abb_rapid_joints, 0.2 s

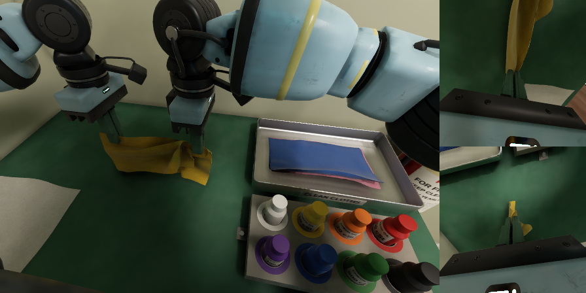R joints 133 -5 -87 74 -76 96 -10, 470 101 112, -11 0 -99, -99 0 11, 3. L joints 133 56 -86 110 104 -102 -35, 468 283 111, -10 -1 -99, -99 0 10, 2. Torso joints 299. Base. Head 10 48. Camera 224 14 398, 66 12 -74, 17 -98 0
T_ROB_R: MoveAbsJ [133.2,-4.8,-86.7,73.8,-75.5,95.9,-10.3], vmax, fine, tool0;
T_ROB_R: g_MoveTo 2.6;
T_ROB_L: MoveAbsJ [133.0,56.4,-86.5,109.7,103.7,-101.8,-35.0], vmax, fine, tool0;
T_ROB_L: g_MoveTo 2.0;
Set_torso [298.9];
Set_base [0.0,0.0,0.0];
Set_head [10.0,48.1];

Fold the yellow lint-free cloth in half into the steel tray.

T_ROB_R: MoveAbsJ [131.9,-5.2,-87.8,71.7,-76.8,95.1,-12.4], vmax, fine, tool0;
T_ROB_R: g_MoveTo 5.6;
T_ROB_L: MoveAbsJ [131.3,55.3,-87.1,107.6,101.7,-100.5,-36.4], vmax, fine, tool0;
T_ROB_L: g_MoveTo 0.0;
Set_base [-0.1,0.0,0.0];
Set_head [9.9,48.1];
